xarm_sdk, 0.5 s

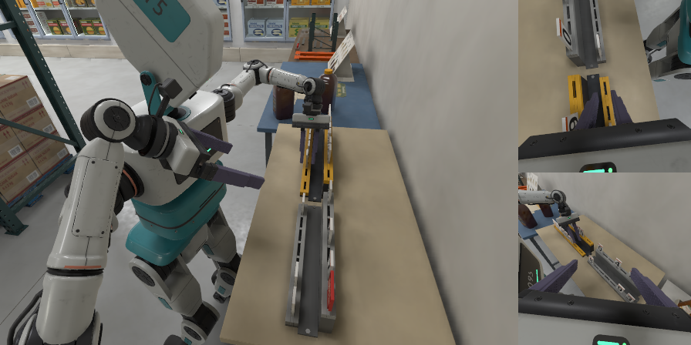R 310 -67 384, 40 68 -61, 85 -53 -2, 128. L 324 357 119, 12 -38 -92, -96 -29 0, 30. Base. Camera 575 -461 734, -38 68 -62, 89 46 -3
right.set_servo_cartesian([309.7, -66.8, 384.4, -177.7, -52.1, 56.4])
right.set_gripper_position(850)
left.set_servo_cartesian([323.8, 357.1, 119.0, -179.9, -23.5, -72.9])
left.set_gripper_position(198)
base.move(0.0, 0.0, 0.0)

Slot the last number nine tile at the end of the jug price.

right.set_servo_cartesian([309.7, -66.9, 384.5, -177.7, -52.1, 56.4])
left.set_servo_cartesian([359.3, 237.9, 120.7, -179.8, -23.9, -72.9])
